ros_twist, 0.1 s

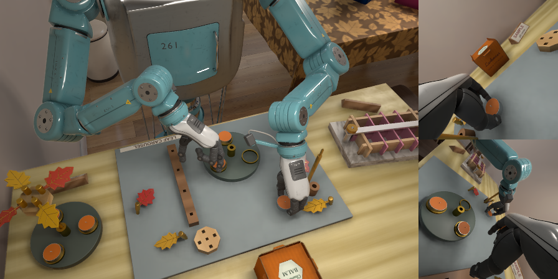R 469 -47 101, 17 -11 -98, 58 82 1, 52, tips 15 1 124, 15 92 126, 6 44 74. L 594 131 30, 0 -1 -100, -100 -1 0, 21, tips 15 -21 124, 15 -69 125, 6 -44 73. Base. Camera 874 -144 715, -60 17 -78, 29 96 -1

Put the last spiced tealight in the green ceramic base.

right_twist: {linear: {x: 0.260, y: -0.082, z: -0.018}, angular: {x: -0.07, y: -0.21, z: 0.01}}
right_gripper: {position: 0.053}
right_thumb: {thumb_x: 0.000, thumb_y: 0.000, thumb_z: 0.000}
right_index: {index_x: 0.000, index_y: 0.000, index_z: 0.000}
right_middle: {middle_x: 0.000, middle_y: 0.000, middle_z: 0.000}
left_twist: {linear: {x: -0.050, y: -0.011, z: 0.110}, angular: {x: 0.00, y: 0.00, z: 0.00}}
left_gripper: {position: 0.005}
left_thumb: {thumb_x: -0.007, thumb_y: -0.016, thumb_z: -0.001}
left_index: {index_x: 0.003, index_y: 0.016, index_z: -0.002}
left_middle: {middle_x: 0.000, middle_y: 0.000, middle_z: -0.010}
cmd_vel: {linear: {x: 0.000, y: 0.000}, angular: {z: 0.00}}
